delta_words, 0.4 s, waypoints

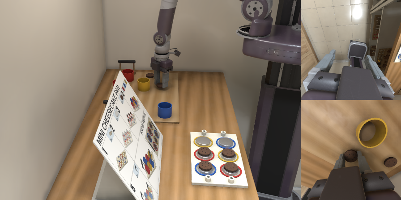R 54 698 1464, 0 100 0, -70 0 71, 41. L 661 500 828, 0 100 0, -95 0 32, 94. Base. Camera 1594, 0 47 88, 100 0 0

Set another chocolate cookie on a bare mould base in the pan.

R right 70 up 22 near 121 tipaway 0 close 2 L near 1 tipaway 0 B500500500
